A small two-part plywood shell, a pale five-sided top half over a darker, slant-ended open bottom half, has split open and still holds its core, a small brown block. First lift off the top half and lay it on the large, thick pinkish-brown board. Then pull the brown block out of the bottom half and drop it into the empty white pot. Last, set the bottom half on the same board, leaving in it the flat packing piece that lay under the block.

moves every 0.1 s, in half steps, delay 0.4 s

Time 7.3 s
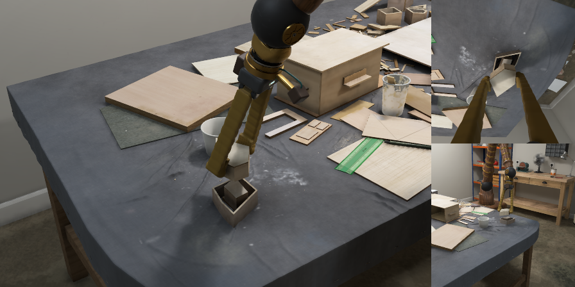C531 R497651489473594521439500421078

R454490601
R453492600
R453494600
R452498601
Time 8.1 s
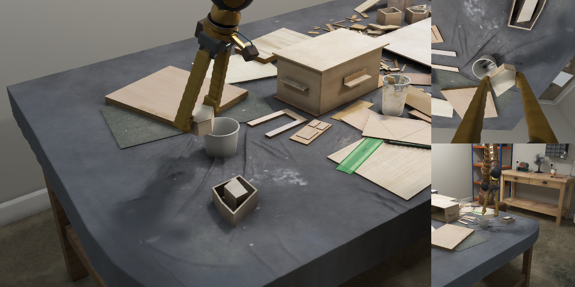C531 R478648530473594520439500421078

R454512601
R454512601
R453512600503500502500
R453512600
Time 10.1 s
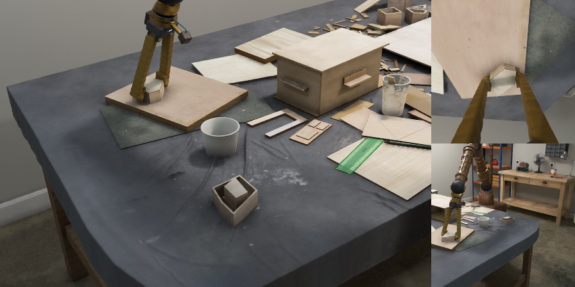C531 R444666604473593523439502421078

hold
hold
R505484496
R510466490500500500496
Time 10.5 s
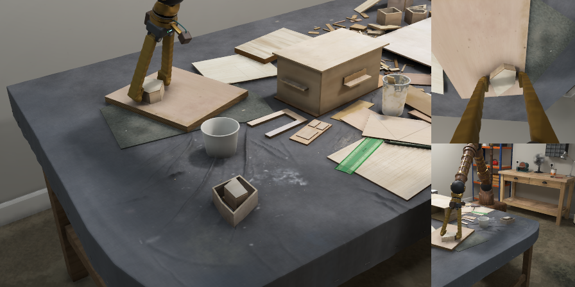C531 R444666604473593523439502421096

R517444480498504499500
R527436468498508499491
R537442440498510499500
R545458416498510499487
R546476402498510499500
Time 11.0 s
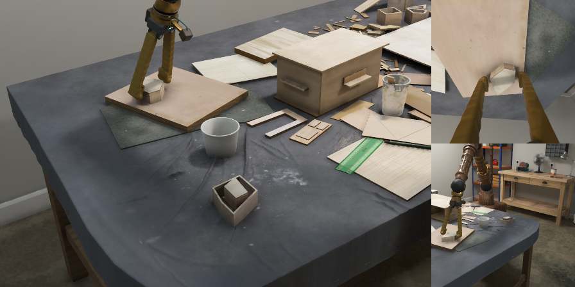C531 R446661602473593523439502421096

R546490399498510499496
R544498398500510497500
R547500398500510497495
R545500396497510498500
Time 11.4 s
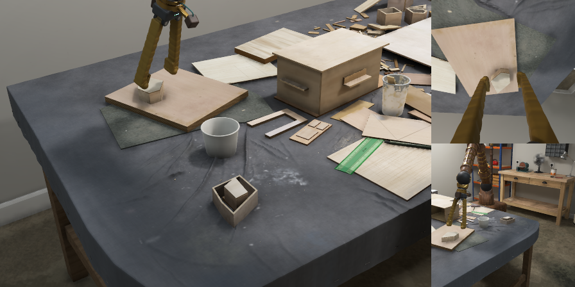C531 R454651588474593524434501425083

R545500396497510498495
R544498398497510498500
R545500396497510498495
R545500396497510498500
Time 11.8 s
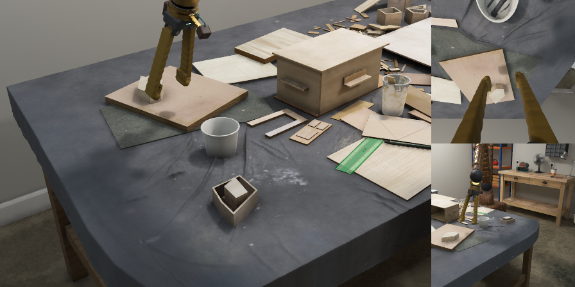C531 R464650566476593527428501430075

R547500398497510498495
R546498399497510498500
R544500398497510498496
R545500396497510498500
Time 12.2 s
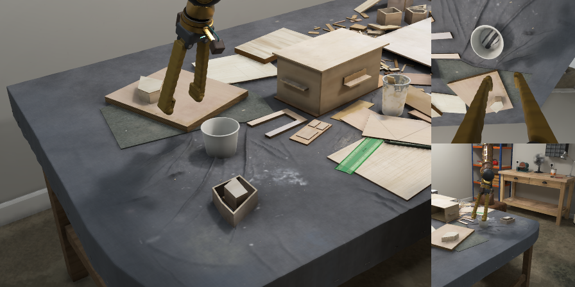C531 R473650544478594528423501436066

R545500396496512499495
R545500396496512499500
R545500396497510498496
R544500398497508498500
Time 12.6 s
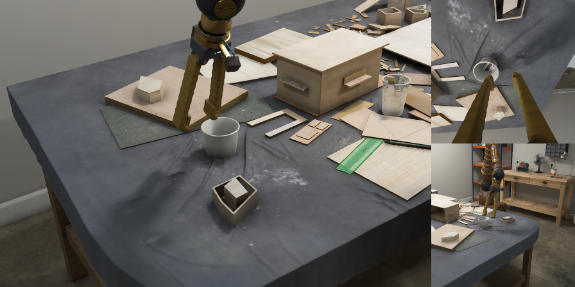C531 R483650522480594529418501442058

R543502400497508498496
R540508410497510498500
R534514425497508498500
R522518451496506499500
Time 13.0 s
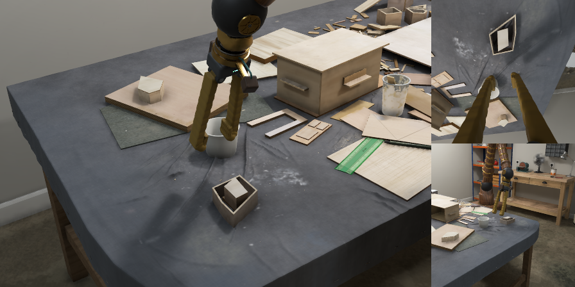C531 R492650500483594530414500449049

R512522474
R503514490
R500506497498500499500
R500500500
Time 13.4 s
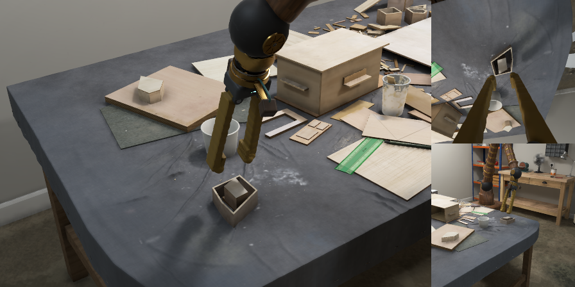C531 R500652482485594530411500454045

hold
hold
hold
R498512503
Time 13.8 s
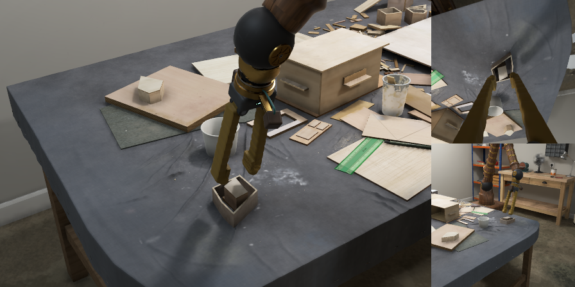C531 R501655480485594530411500455045

R497524508
R496532512
R495532514
R494530511
